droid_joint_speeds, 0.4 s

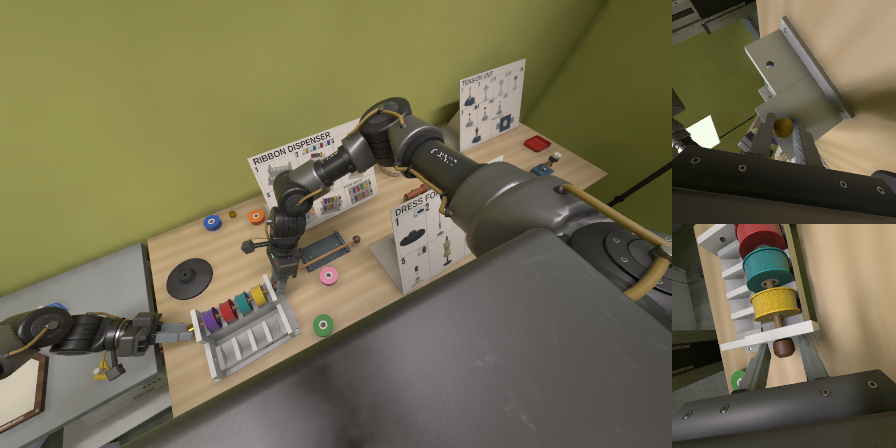R joints 79 11 -114 96 -44 5 -98, 397 13 95, -26 39 -88, 96 6 -26, 38. L joints 49 51 -84 77 -58 50 49, 379 254 88, -32 -87 -38, 71 4 -70, 25. Torso joints 854. Base. Camera 115 -30 738, 51 -25 -83, -44 -90 0

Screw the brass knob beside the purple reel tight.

[0.00, 0.00, 0.00, -0.01, 0.00, 0.01, -0.01, 0.66, -0.64, 0.58, 0.31, 1.05, 1.36, -1.15, -1.12, 0.89, -0.001, 0.000, 0.000, 0.000]
